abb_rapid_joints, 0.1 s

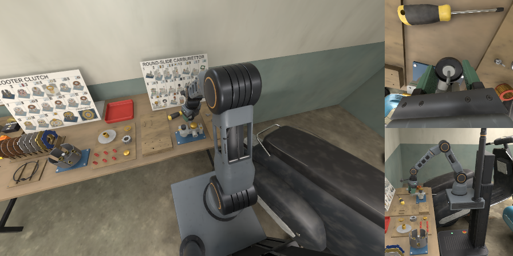R joints 1 23 112 7 36 -30, 508 10 72, 16 7 -98, 41 -91 0, 55. Torso joints 460. Base. Head -17 54. Camera 10 145 650, 57 -17 -80, -29 -96 0
MoveAbsJ [0.6,22.8,112.4,7.3,35.6,-30.1], vmax, fine, tool0;
g_MoveTo 55.1;
Set_torso [459.5];
Set_base [0.0,0.0,0.0];
Set_head [-16.9,53.5];

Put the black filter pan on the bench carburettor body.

MoveAbsJ [0.6,22.9,112.4,7.4,35.5,-30.2], vmax, fine, tool0;
g_MoveTo 70.4;
